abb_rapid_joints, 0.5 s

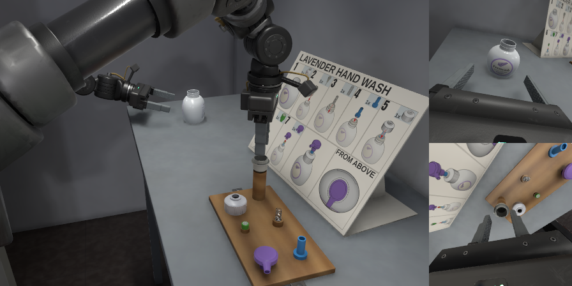R joints 117 1 -132 74 -57 38 -150, 612 -98 144, 0 0 -100, -73 -69 0, 42. L joints 58 67 -86 80 9 21 -104, 661 451 58, 80 -54 -25, -56 -83 1, 110. Torso joints 704. Base. Camera 145 -658 500, 48 76 -44, 85 -53 -1
T_ROB_R: MoveAbsJ [117.5,0.9,-132.0,73.8,-56.8,37.6,-149.6], vmax, fine, tool0;
T_ROB_R: g_MoveTo 41.7;
T_ROB_L: MoveAbsJ [57.6,67.5,-85.9,79.6,9.0,21.1,-103.5], vmax, fine, tool0;
T_ROB_L: g_MoveTo 110.0;
Set_torso [704.0];
Set_base [0.0,0.0,0.0];

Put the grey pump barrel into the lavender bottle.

T_ROB_L: MoveAbsJ [60.7,58.6,-86.5,68.6,5.2,27.8,-105.4], vmax, fine, tool0;
